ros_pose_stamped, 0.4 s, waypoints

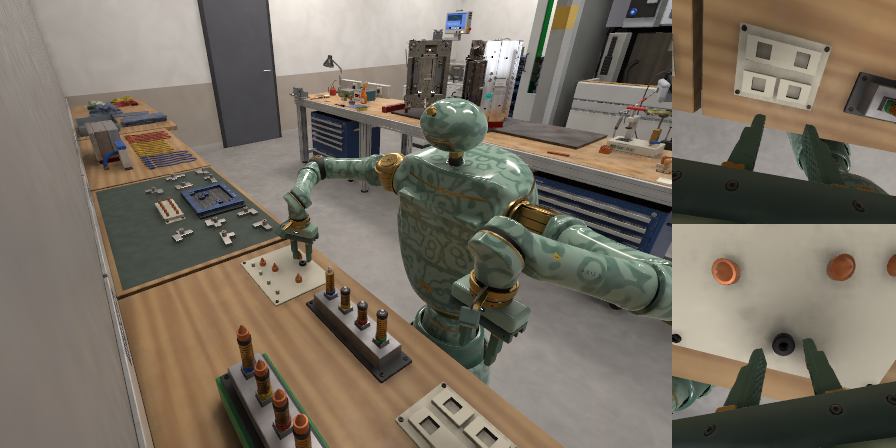R 403 -329 32, 0 1 -100, 51 -86 0, 41. L 424 339 209, 0 -1 -100, 1 -100 1, 40. Base. Camera 865 565 700, -49 -73 -48, -82 57 -2
right_pose: {position: {x: 0.4035, y: -0.3291, z: 0.0319}, orientation: {x: -0.965, y: -0.262, z: -0.003, w: 0.002}}
right_gripper: {position: 0.0405}
left_pose: {position: {x: 0.4236, y: 0.3391, z: 0.2088}, orientation: {x: 1.000, y: 0.004, z: -0.001, w: 0.005}}
left_gripper: {position: 0.0403}
base: {forward: 0.0000, left: 0.0000, turn_left: 0.000}

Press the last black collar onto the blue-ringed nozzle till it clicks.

right_pose: {position: {x: 0.4042, y: -0.3289, z: 0.0237}, orientation: {x: -0.965, y: -0.261, z: -0.003, w: 0.001}}
left_pose: {position: {x: 0.4239, y: 0.3392, z: 0.2085}, orientation: {x: 1.000, y: 0.004, z: -0.001, w: 0.005}}
